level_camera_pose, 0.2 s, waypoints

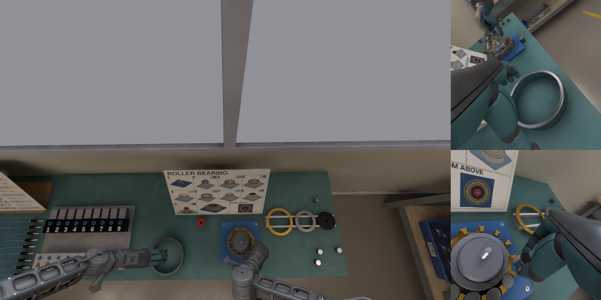R 123 955 -86, 1 100 -1, 73 0 69, 8, tips 15 31 124, 16 62 125, 7 45 63, -10 43 55. L -321 932 -117, 0 100 0, -100 0 -2, 96, tips 15 30 113, 21 -123 113, 4 -123 114, -13 -124 111. Base. Head 0 69. Camera 1030, 0 93 36, 100 0 0
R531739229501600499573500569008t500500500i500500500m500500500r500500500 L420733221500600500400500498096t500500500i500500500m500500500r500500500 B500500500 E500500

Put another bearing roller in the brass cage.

R531739229501600499572500569000t502517495i502484495r500499500
